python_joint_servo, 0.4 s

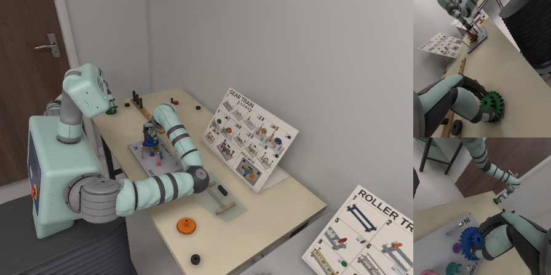R joints 91 26 -49 104 112 -92 18, 422 111 105, 3 2 -100, -18 98 1, 26, tips 12 20 104, 20 59 105, 5 57 105. L joints 8 69 39 75 151 -136 -29, 386 580 24, 0 0 -100, -41 91 0, 29, tips 12 -18 105, 20 -59 105, 5 -59 105. Torso joints 119. Base. Camera 58 -768 807, 49 65 -59, 82 -56 7
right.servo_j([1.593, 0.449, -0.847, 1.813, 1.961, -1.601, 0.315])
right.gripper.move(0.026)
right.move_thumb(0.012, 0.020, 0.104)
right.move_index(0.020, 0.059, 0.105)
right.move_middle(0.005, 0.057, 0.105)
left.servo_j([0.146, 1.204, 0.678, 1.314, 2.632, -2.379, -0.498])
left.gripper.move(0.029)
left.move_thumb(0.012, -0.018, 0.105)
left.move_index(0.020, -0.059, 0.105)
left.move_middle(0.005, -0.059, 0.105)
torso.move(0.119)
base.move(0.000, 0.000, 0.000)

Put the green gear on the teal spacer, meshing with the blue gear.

right.servo_j([1.583, 0.448, -0.853, 1.816, 1.948, -1.596, 0.310])
right.gripper.move(0.011)
right.move_thumb(0.014, 0.026, 0.103)
right.move_index(0.020, 0.054, 0.104)
right.move_middle(0.006, 0.056, 0.105)
left.servo_j([0.147, 1.202, 0.678, 1.314, 2.630, -2.379, -0.499])
left.gripper.move(0.012)
left.move_thumb(0.013, -0.030, 0.102)
left.move_index(0.019, -0.055, 0.104)
left.move_middle(0.005, -0.053, 0.104)
